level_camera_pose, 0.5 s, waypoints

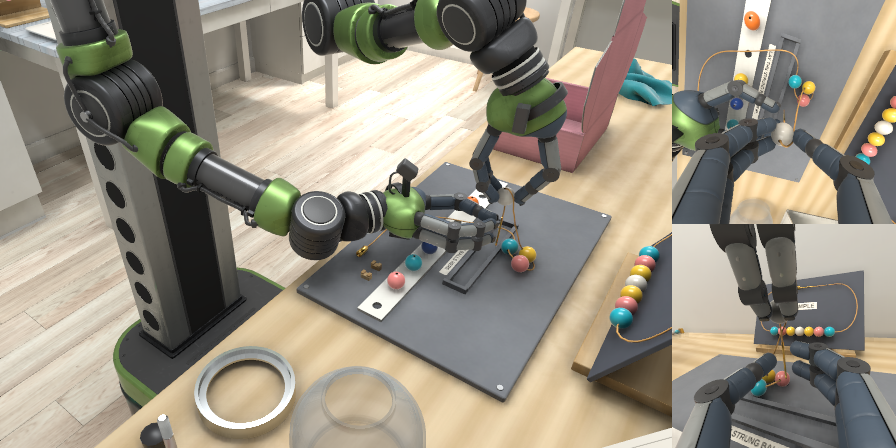R 205 446 614, 96 0 -29, -29 0 -96, 14, tips 0 -16 145, 12 15 146, -12 15 146. L 225 386 608, 0 100 0, 91 0 -42, 16, tips 0 17 146, 12 -16 146, -12 -15 147. Base. Camera 523, 0 59 81, 100 0 0
R551611404596500471471500404014t500500500i500500500m500500500 L556597402500600500591500458016t500500500i500500500m500500500 B500500500

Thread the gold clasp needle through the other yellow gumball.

R554612403596500472472500404015i500501500 L556597402500600500591500458002t500495499i500502499m500504499 B499500500
